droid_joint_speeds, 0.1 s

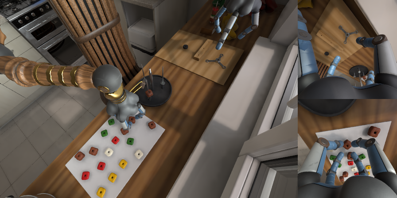R joints 59 43 -96 95 43 -90 82, 616 -243 63, 0 0 -100, 73 -68 0, 41, tips 0 -30 179, 30 0 178, 0 30 179, -31 0 179. L joints 57 83 -111 95 80 -69 -127, 675 367 198, 0 0 -100, 98 20 0, 81, tips 0 51 179, 143 0 160, 0 -50 179, -144 0 160. Torso joints 528. Camera 904 -294 637, -44 26 -86, 66 74 -11

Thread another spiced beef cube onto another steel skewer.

[0.02, -0.03, -0.07, -0.04, -0.06, 0.10, -0.08, 0.79, 0.000, 0.000, 0.000, 0.000, 0.000, 0.000, 0.000, 0.000, 0.000, 0.000, 0.000, 0.000, 0.00, 0.00, 0.00, 0.00, 0.00, 0.00, 0.00, 0.58, 0.000, 0.000, 0.000, 0.000, 0.000, 0.000, 0.000, 0.000, 0.000, 0.000, 0.000, 0.000, -0.001]
